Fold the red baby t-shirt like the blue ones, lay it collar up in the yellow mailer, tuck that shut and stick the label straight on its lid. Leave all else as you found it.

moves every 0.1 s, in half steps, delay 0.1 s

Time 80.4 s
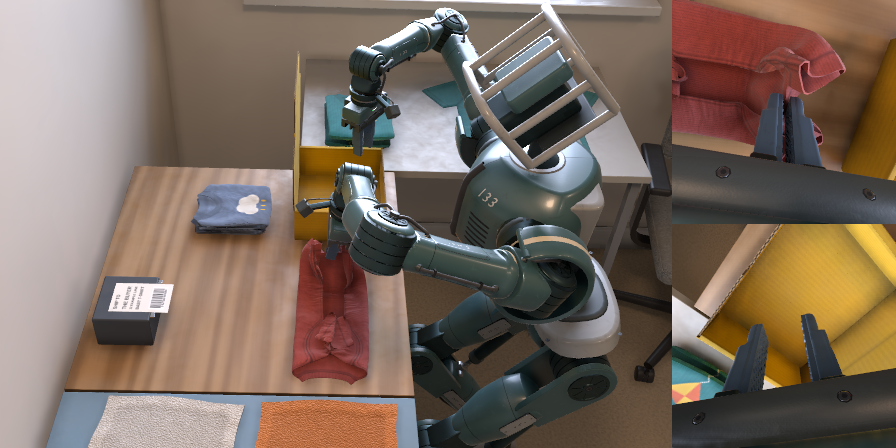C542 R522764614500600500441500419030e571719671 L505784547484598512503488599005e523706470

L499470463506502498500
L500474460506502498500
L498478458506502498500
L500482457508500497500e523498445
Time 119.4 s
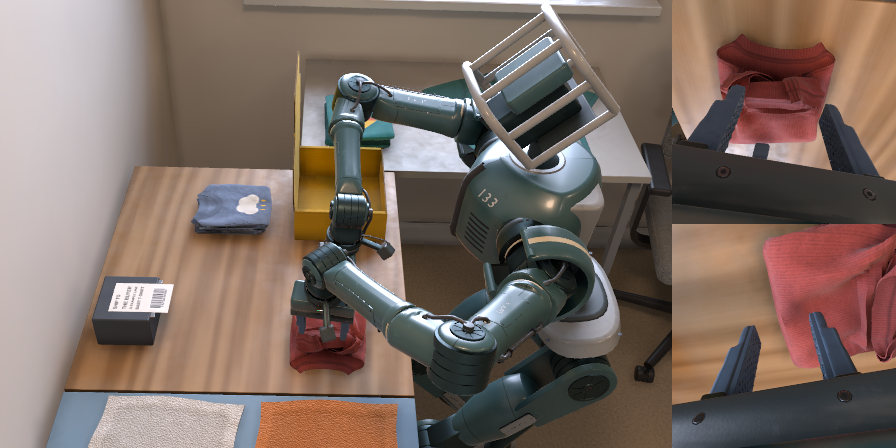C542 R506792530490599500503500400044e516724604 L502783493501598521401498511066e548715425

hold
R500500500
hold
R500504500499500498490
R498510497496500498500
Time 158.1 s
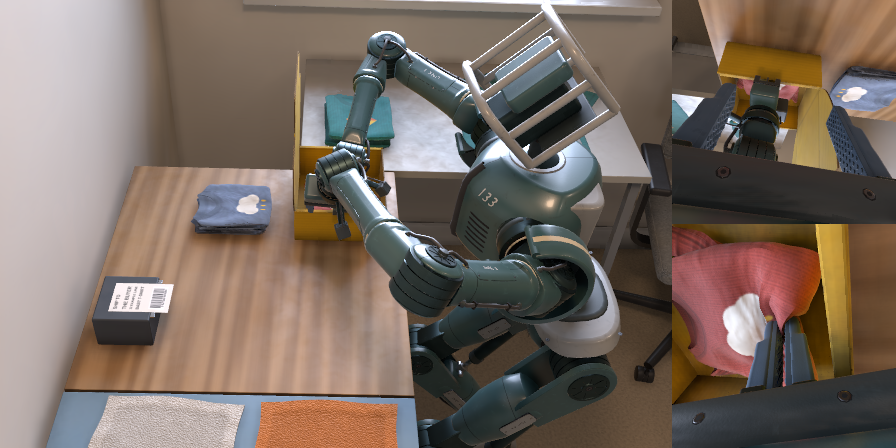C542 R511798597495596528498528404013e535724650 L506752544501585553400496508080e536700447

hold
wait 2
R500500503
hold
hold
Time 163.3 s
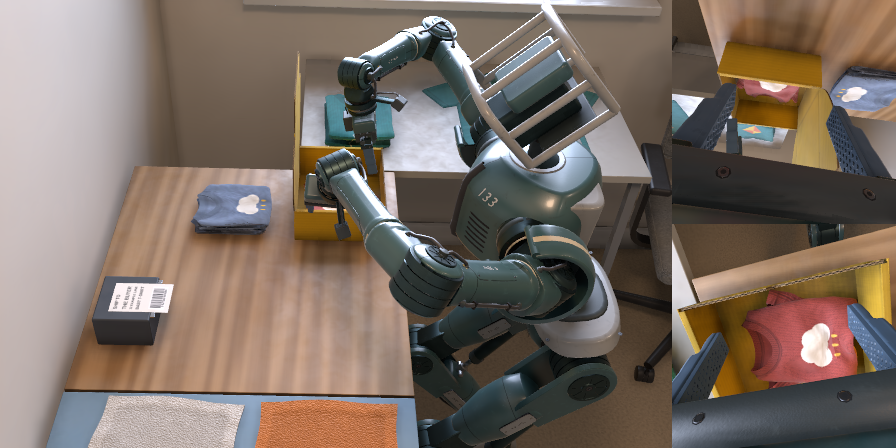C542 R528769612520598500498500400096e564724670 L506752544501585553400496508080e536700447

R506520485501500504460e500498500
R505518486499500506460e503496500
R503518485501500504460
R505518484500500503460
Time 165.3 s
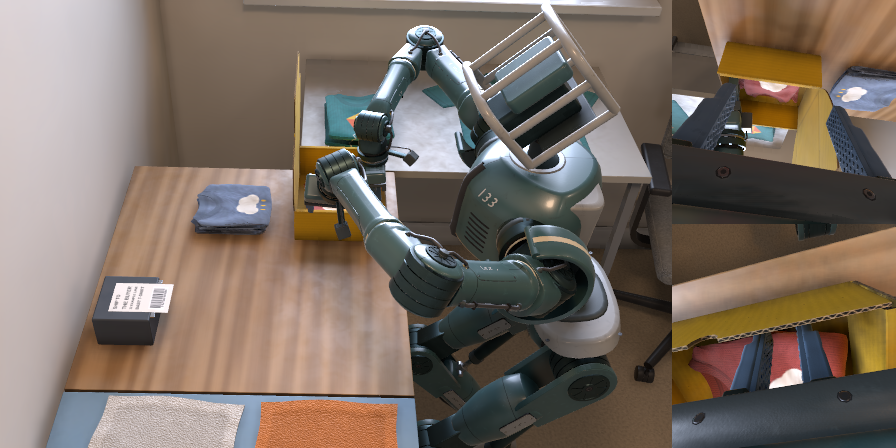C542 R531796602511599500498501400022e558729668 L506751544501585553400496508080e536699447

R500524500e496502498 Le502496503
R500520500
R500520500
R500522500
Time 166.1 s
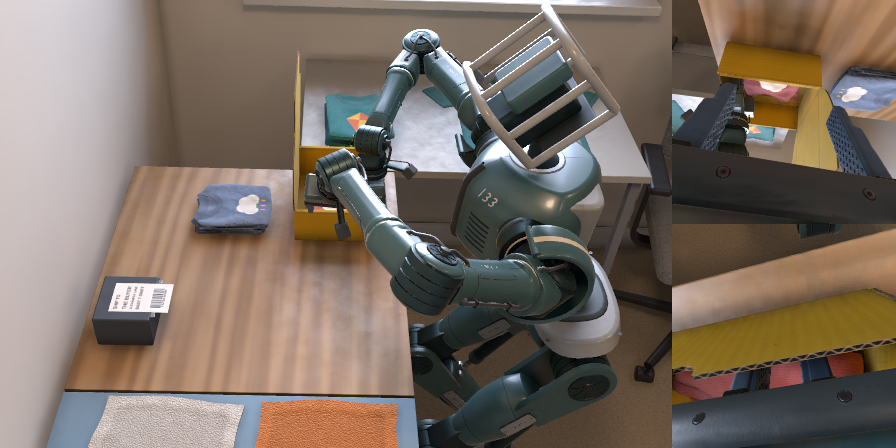C542 R531804603511599500498500400022e558732669 L506752544501585553400496508080e536699447

R501500517
R501500517
R501500517
R501500517
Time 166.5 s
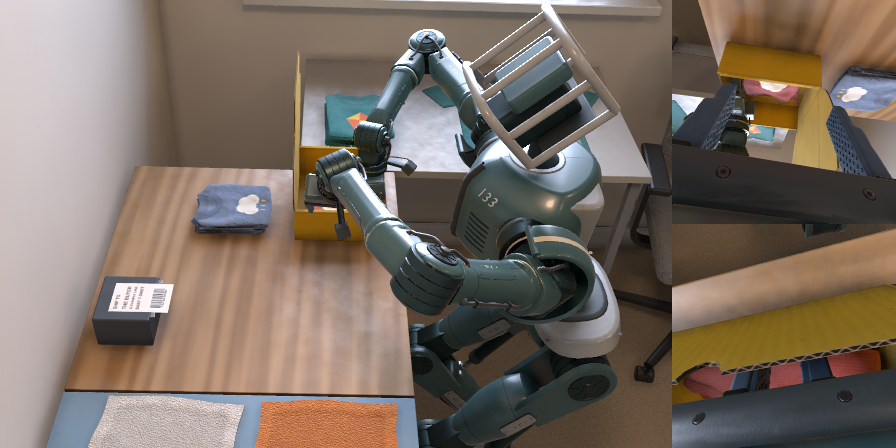C542 R531804607510599500498500400022e562732670 L506752544501585553400496508080e536699447

R499500516
R499500516
R501500517
R501500517
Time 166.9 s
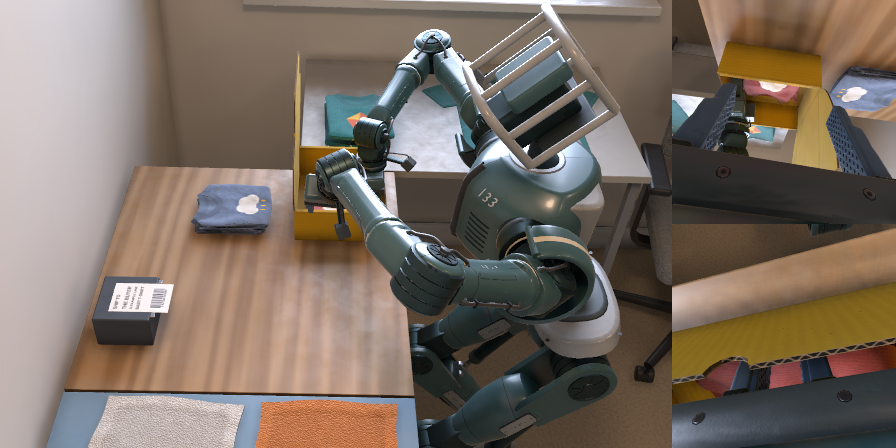C542 R531804610511599500498501400022e566733672 L506752544501585553400496508080e536699447

R499502516
R499502516
R499500516
R495500514
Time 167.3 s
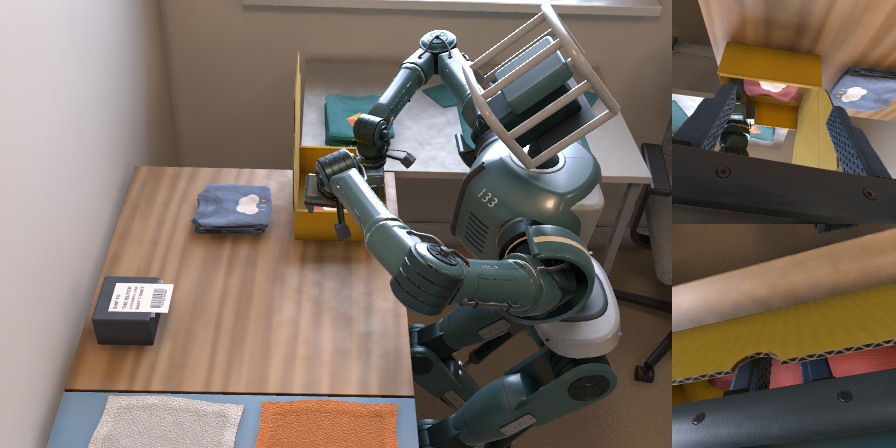C542 R531804614511599500498500400022e569734673 L506752544501585553400496508080e536699447

R492500509
R492500506
R492500506
R492500506
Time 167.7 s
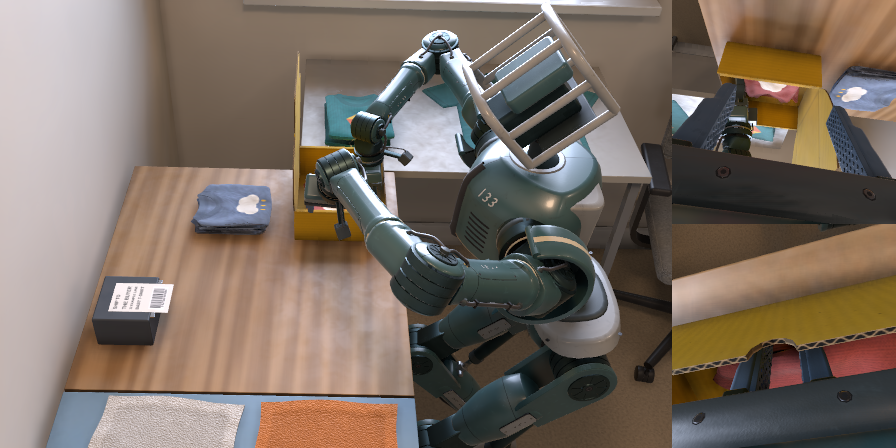C542 R530804616511599500498501400022e570734673 L506752544501585553400496508080e536699447

R492500506
R495500504
hold
hold
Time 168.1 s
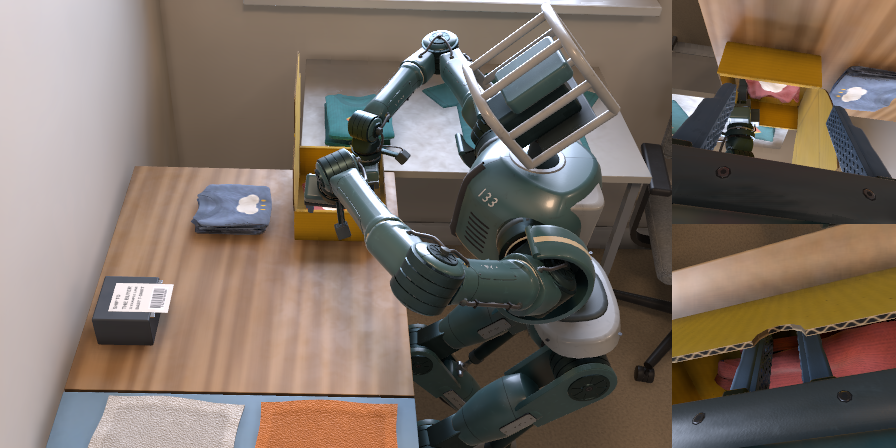C542 R529804616511599500498501400022e570734673 L506752544501585553400496508080e536699447

R504498499
R507496500
R509496498
R508494497498500501500
R503480498
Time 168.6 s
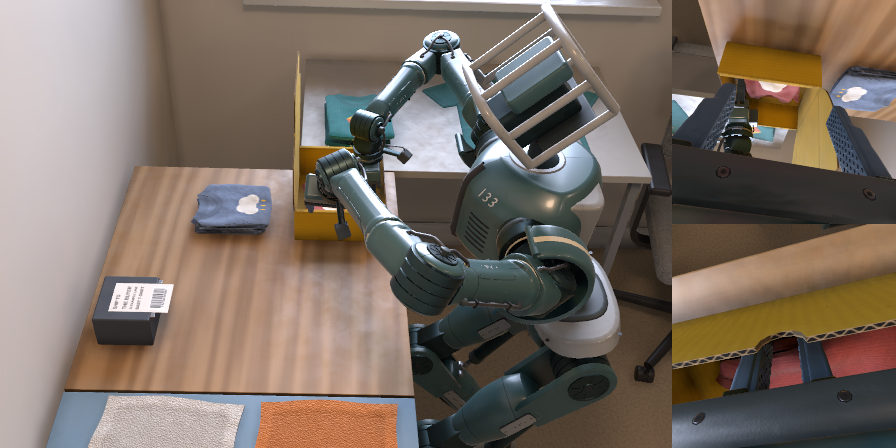C542 R530803616510599500498501400022e571735674 L506752544501585553400496508080e536699447

R500464500
R499456498
R499456498
R499458498
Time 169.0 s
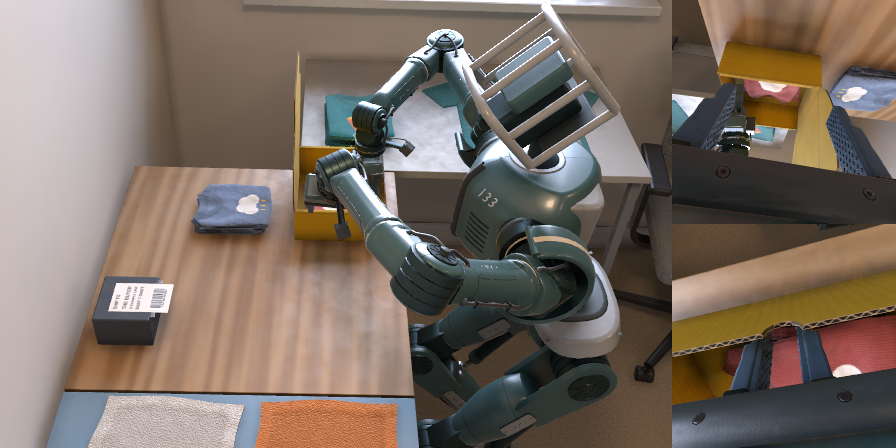C542 R530795616510600500498500400022e572733674 L506752544501585553400496508080e536699447

R498458497500502497528
R491458494502510499500
R486460491503518500500e481480492
R482462489503522500500e481472492
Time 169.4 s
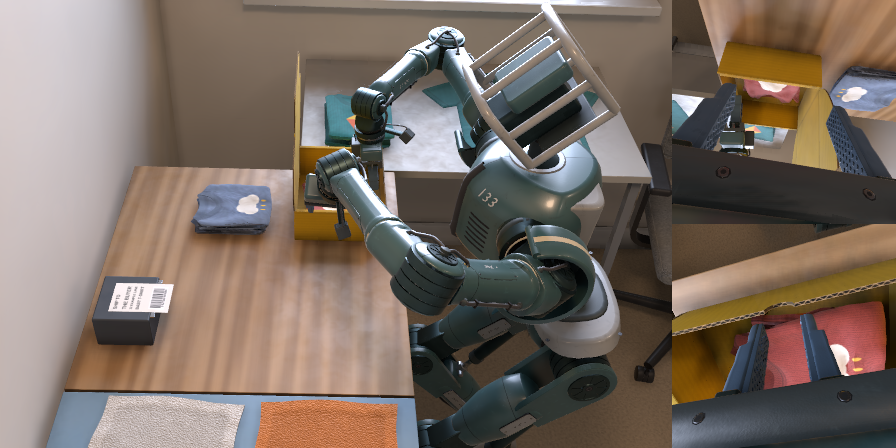C542 R529786615510599500493501400038e570730673 L506752544501585553400496508080e536699447

R483462488502524499500e480476490
R483462488503524500500
R483464488503522500500
R490478493
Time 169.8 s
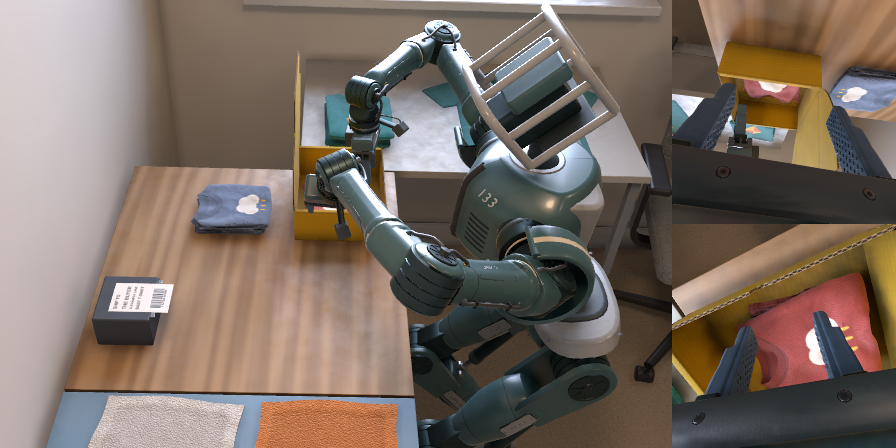C542 R526778612510599500476502403050e566726671 L506752544501585553400496508080e536699447

R496492498500504500500
hold
hold
R494506495501514502516
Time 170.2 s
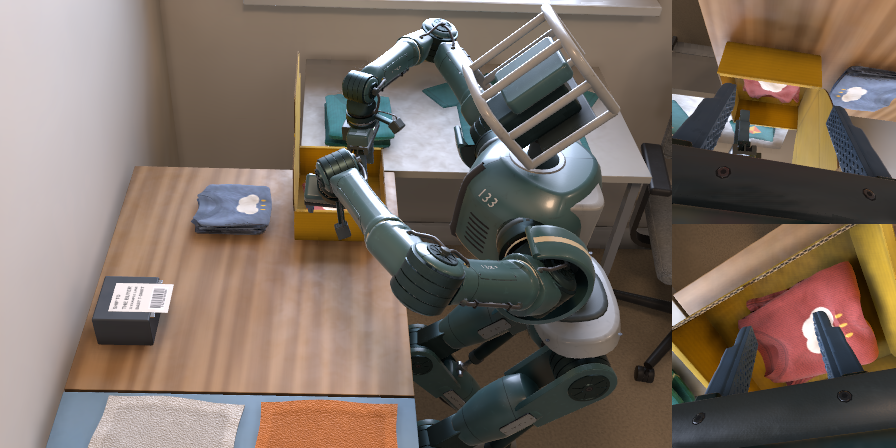C542 R525776612510599500472502404050e566725671 L506752544501585553400496508080e536699447

R489510489501528502500
R485512487501534502500
R483510485502534503500
R485510487502534503500
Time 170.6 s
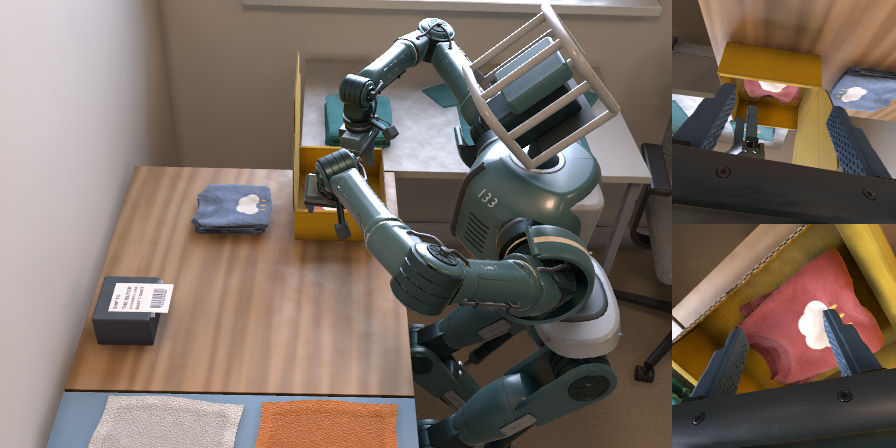C542 R522778609509600499451503413066e563725669 L506752544501585553400496508080e536699447

R486512485502534503500
R486512485501534502500
R485510487501534502500
R485510487502534503500e484488489
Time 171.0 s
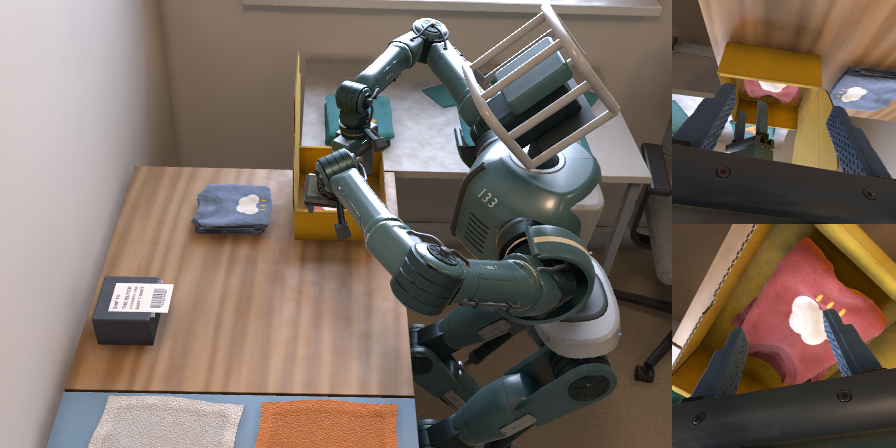C542 R519781606507600498431503428066e559724668 L506752544501585553400496508080e536699447

R485512487502534503500
R485510487502534503500
R485510487501534502500
R485510487502534503500
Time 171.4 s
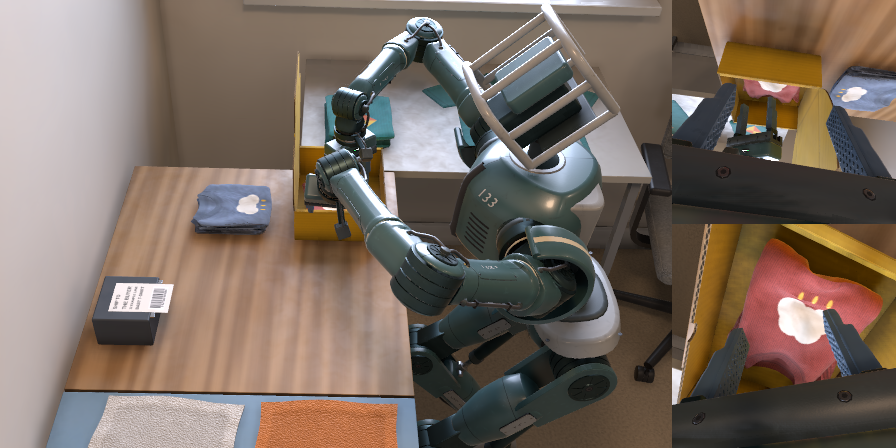C542 R515783603505600498415503448066e556723666 L506752544501585553400496508080e536699447

R485512487502534503500
R487512487502534503500
R487510487501532502500
R485510487501532502500
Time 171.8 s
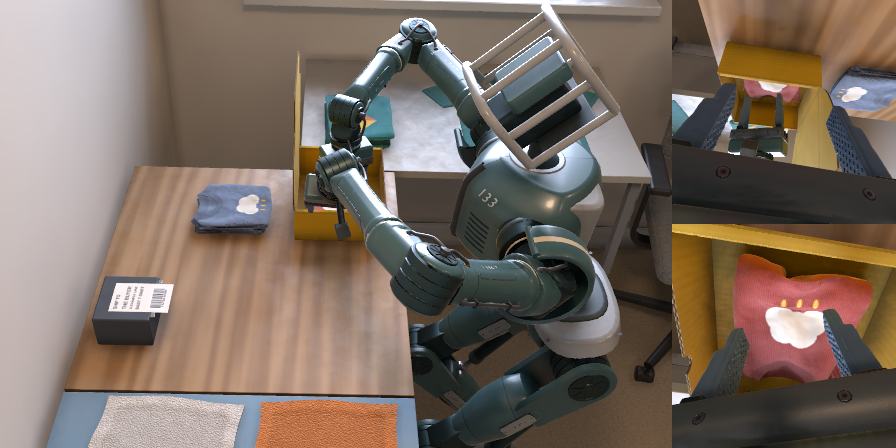C542 R512785600502600499404502470066e552722663 L506752544501585553400496508080e536699447

R485510487502534503500
R485512487502534503500e482492486
R486512488502532503500e483488485
R491518492501520502500e488498491
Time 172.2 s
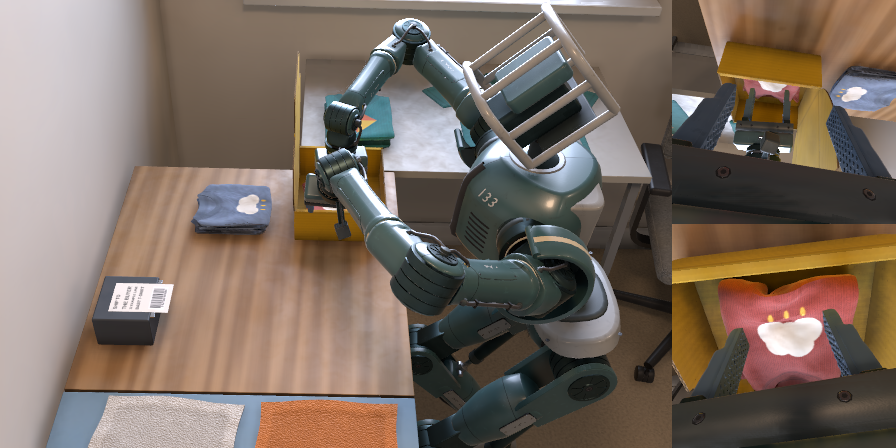C542 R509788597500600500400500495066e548721660 L506752544501585553400496508080e536699447

R498528497
R500534500
R502534499
R500532497
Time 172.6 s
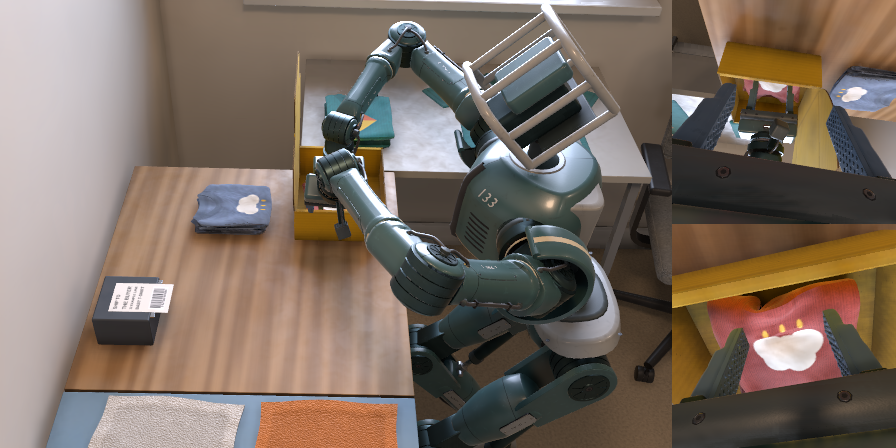C542 R509794597500600500400500498066e546723660 L506752544501585553400496508080e536699447

R500532500
R500532500
R502530499
R502520499
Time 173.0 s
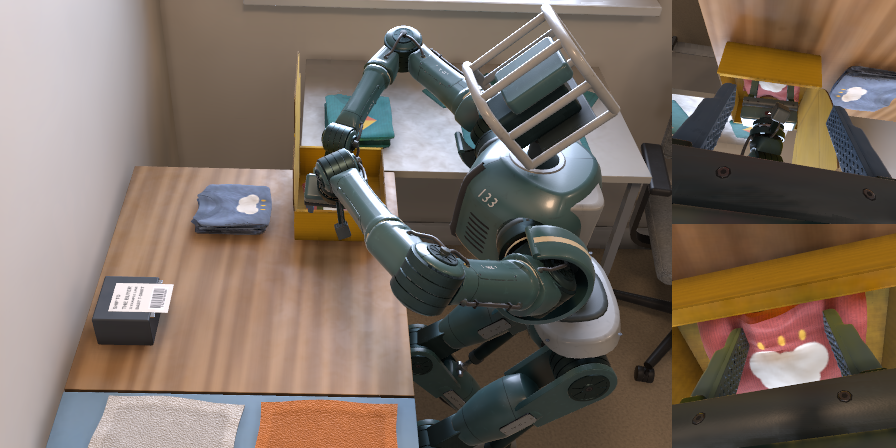C542 R509801597500600500400500498066e545726659 L506752544501585553400496508080e536699447

hold
hold
hold
hold
R500502500
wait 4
R500504500
hold
R500502500
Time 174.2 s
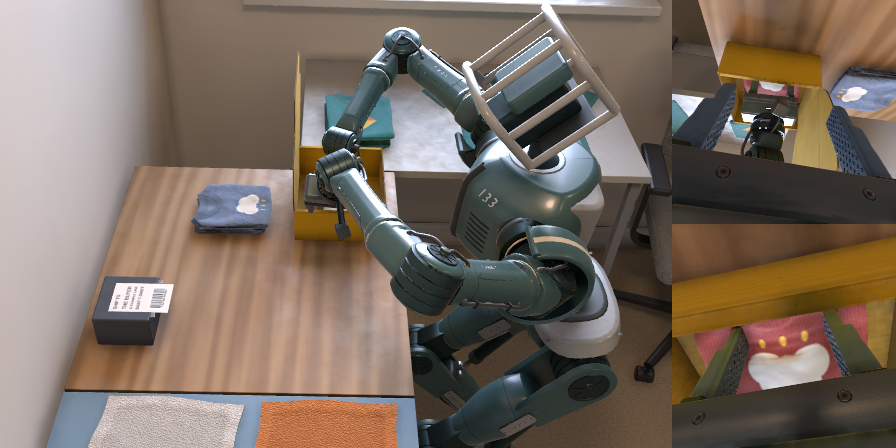C542 R509802596500600500400500498066e545726659 L506752544501585553400496508080e536699447

hold
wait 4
R498488501
R498474501
R498468501
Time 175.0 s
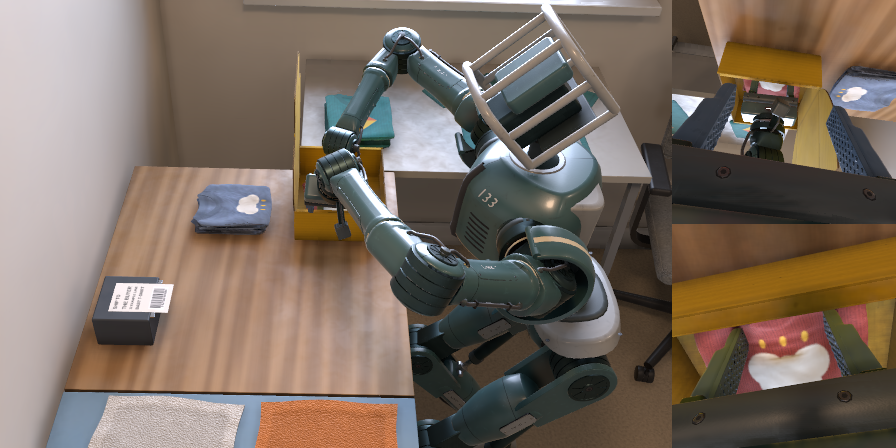C542 R509800597500600500400500498066e545725659 L506752544501585553400496508080e536699447

R501468504500502500490
R501476514500502500478
R500484523
R501488527
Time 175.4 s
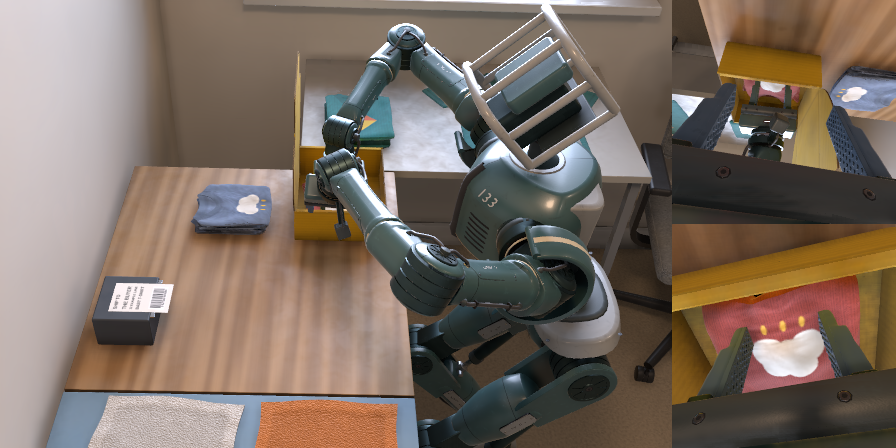C542 R509795599500600500400500499049e548724662 L506752544501585553400496508080e536699447

R500490530
R499498528
R499508528
R501512527
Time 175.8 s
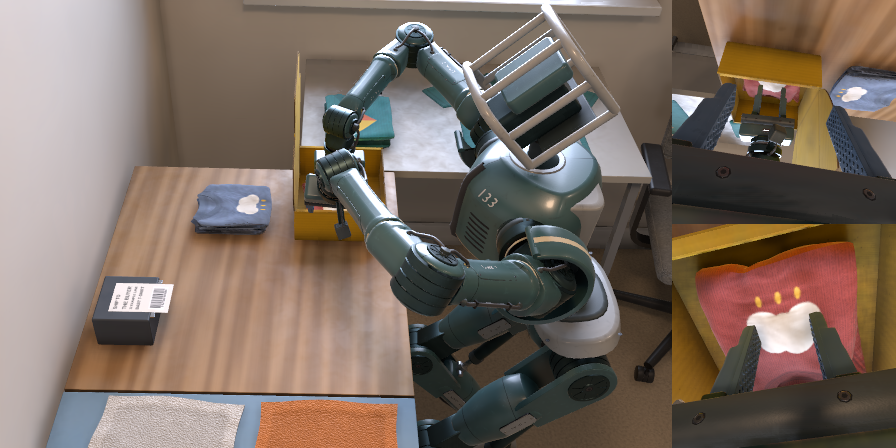C542 R509793605500600500400500499044e553726665 L506752544501585553400496508080e536699447

R501514524
R501520517
R500526507
R501528502
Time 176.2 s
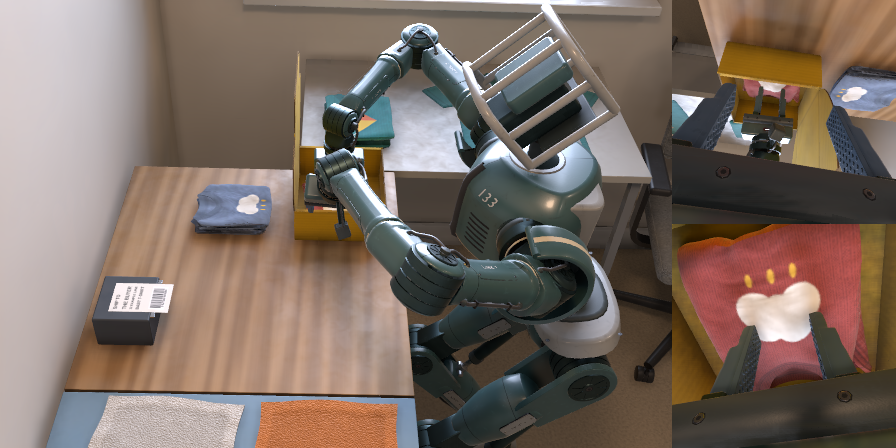C542 R509797609500600500400500499044e555728666 L506752544501585553400496508080e536699447

R500526500
R500518503
hold
R500502500
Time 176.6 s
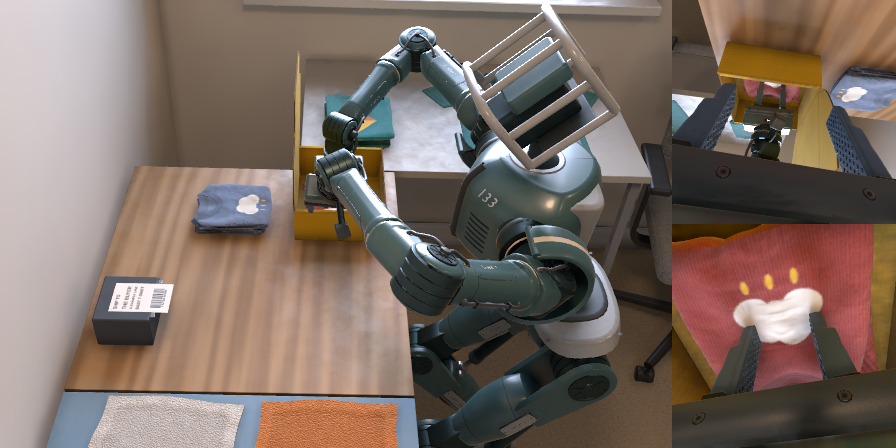C542 R509801610500600500400500499044e555729666 L506752544501585553400496508080e536699447

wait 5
R500502500
hold
hold
R500502500
R500504500
hold
hold
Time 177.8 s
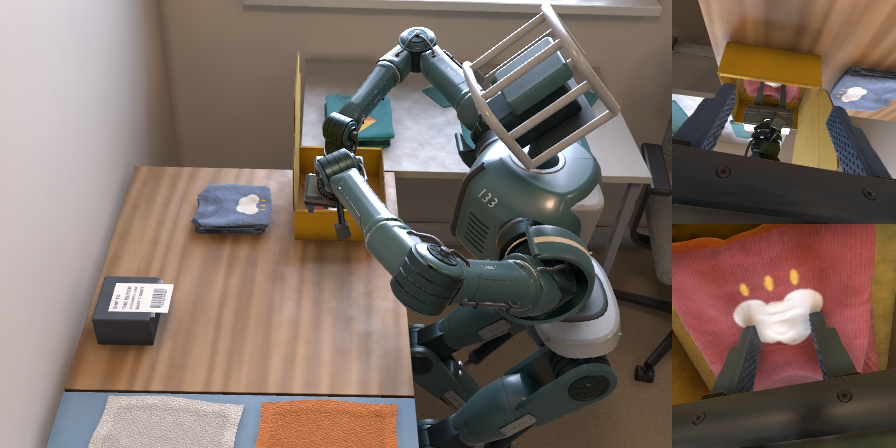C542 R509802609500600500400500499044e555729666 L506752544501585553400496508080e536699447

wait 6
R500484500
R500466500
R500456500500498500500
R500456500500498500540
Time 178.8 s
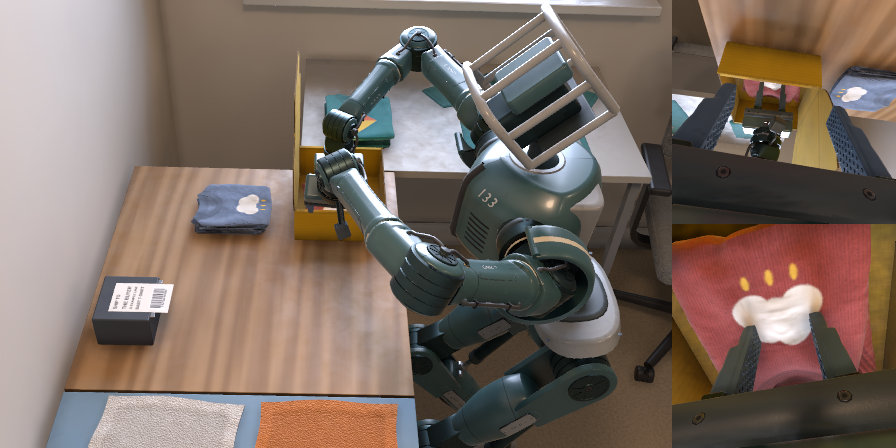C542 R509797609500600500400500498044e556728667 L506752544501585553400496508080e536699447

R501454492500500500540
R501452484500500500540
R501452479500500500536
R501452479
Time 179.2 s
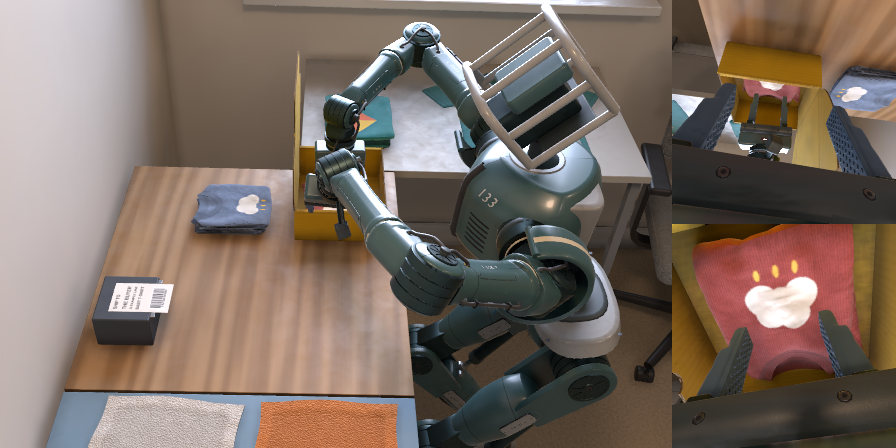C542 R509787607500600500400500498068e555725666 L506752544501585553400496508080e536699447

R501450479
R501450479e491472489
R503450480
R501456482
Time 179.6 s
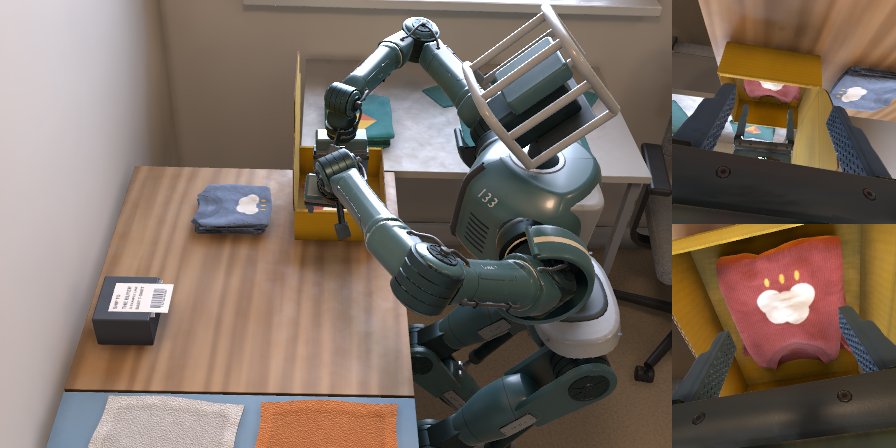C542 R510776603500600500400500498090e553719664 L506751544501585553400496508080e536699447

R501472489
hold
R500500500
hold
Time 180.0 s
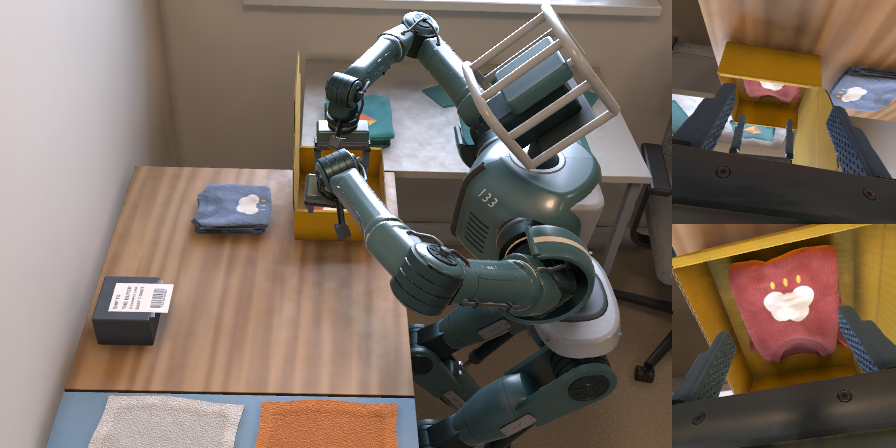C542 R510772601500600500400500498090e553718663 L506752544501585553400496508080e536699447

R498500504498500501480 L498496501500498500475
R499496528490504503500 L493484510
R500490553480508503500 L487470523504500499500
R501488564474510502500 L486462528504500499500
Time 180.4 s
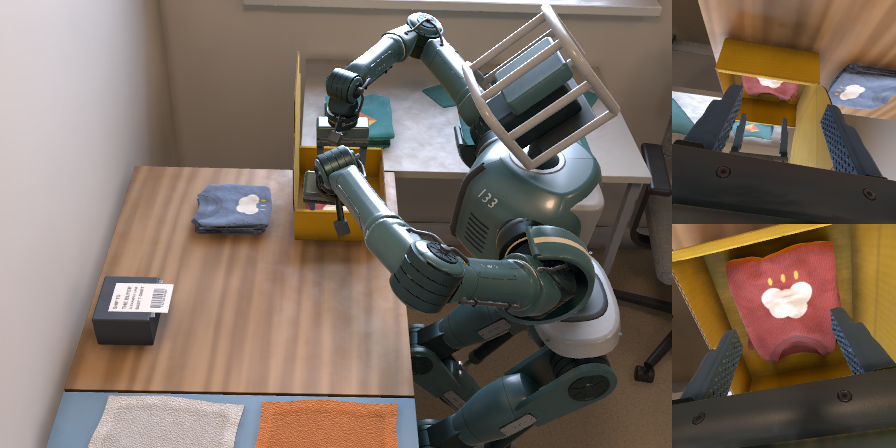C542 R510771606498600492400499501070e559722667 L504748547501584554400496507061e535698449

R501488564474510502500 L485462527504498499500
R501488564474510502500 L484462525507498500500
R500488566476510501500 L482464526
R500486566477510503500 L482464526504498499500
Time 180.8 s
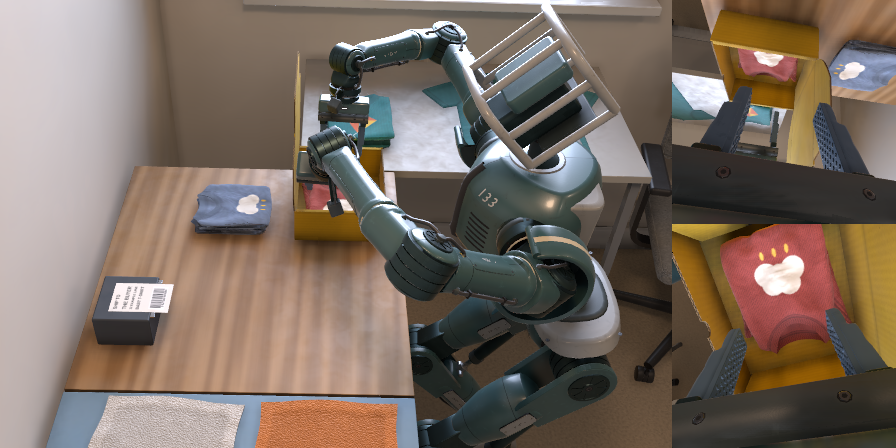C542 R510768620496596474400498509070e575730674 L501740552501582558400497506055e534697454

R500486566475510504500 L483462528506498498500
R500486566475510504500 L484462525507498500500
R497486565474510502500 L484464525
R497486565474510502500 L484462525504500499500
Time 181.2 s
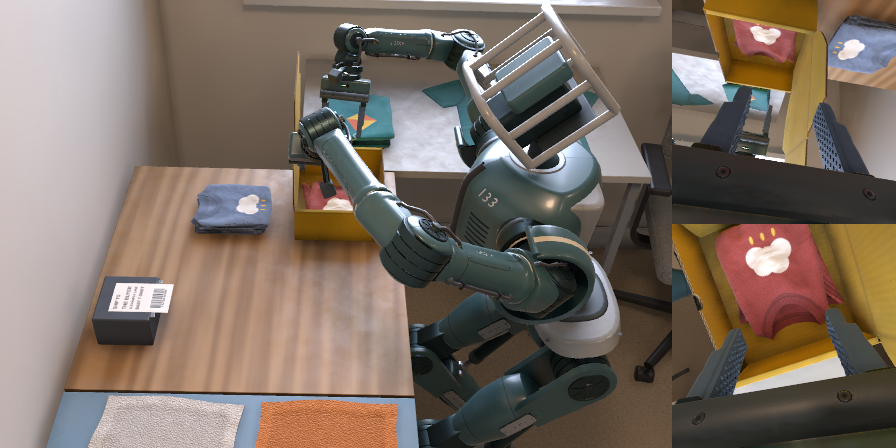C542 R510765635491589456401498516070e585736676 L497732558500580560400497504055e532695459

R498486567475510504480 L483462528506498498485
R489482564475510504500 L481468535506498498500
R479480561476510505500 L478468544507498500500
R473480561476510505500 L478470550509498498500
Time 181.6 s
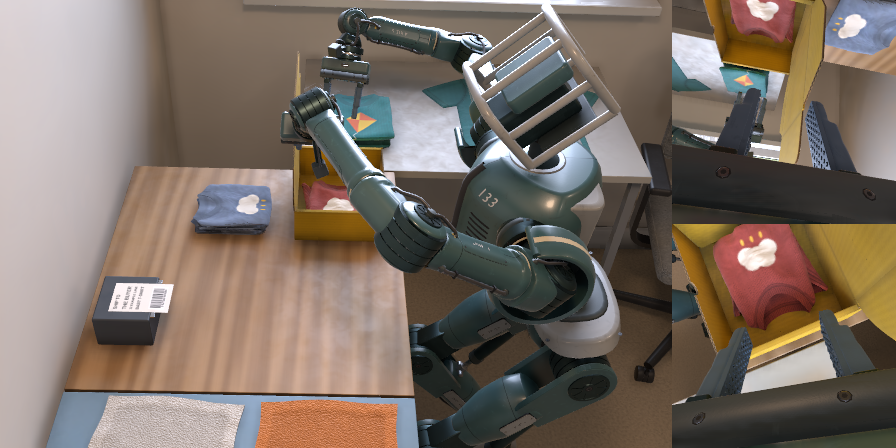C542 R508761648484579441403498524051e589737676 L493725565501577564400498503040e530694467

R475480559476510505500 L478470550509498498500
R473478561475512507500 L479470549507498500500
R473478561476512508500 L479470549507498500500
R475480562476510508500 L478470550509498498500
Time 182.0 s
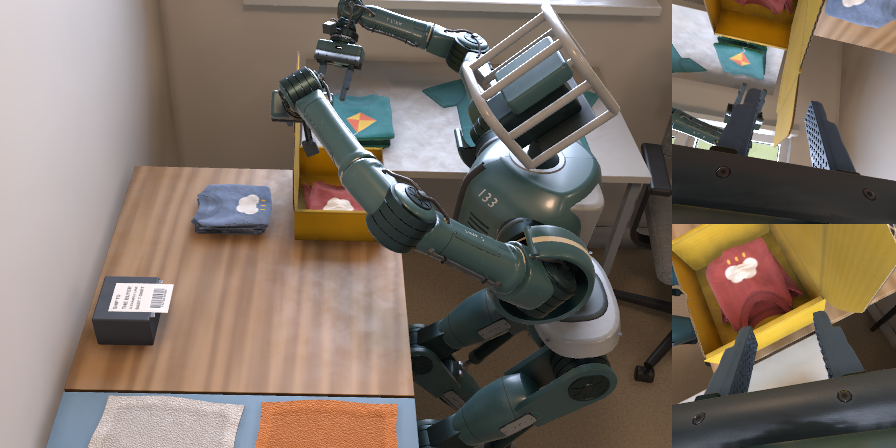C542 R502756662476566429405499532050e585736676 L488718576501573568400499502040e528695478

R475480557478510507500 L480472546508498497500
R485488537487506503500 L486482528
R495494514496502501500
L500498500
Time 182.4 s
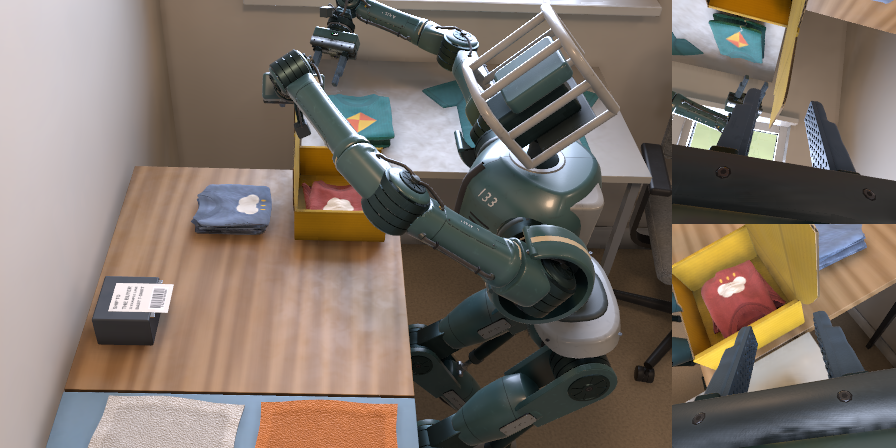C542 R499753670471557424407500535050e580734676 L485714582501571570400500501040e527695485

R499500498
L500502503501500502474
L499514516508500501500
L499528531517500499500
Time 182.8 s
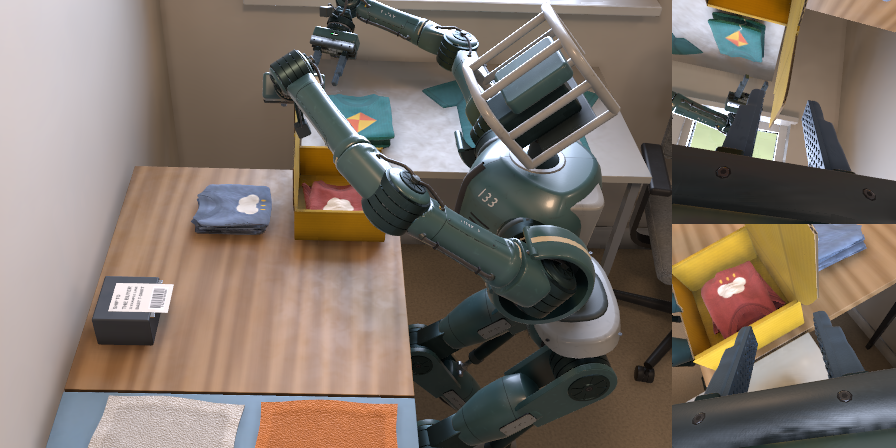C542 R499753670471558424407500536050e580734676 L485715583501569572400500501026e527696485

L500536540520500500500
L500536540521500501500
L500534540523500500500
L498532537520502500500
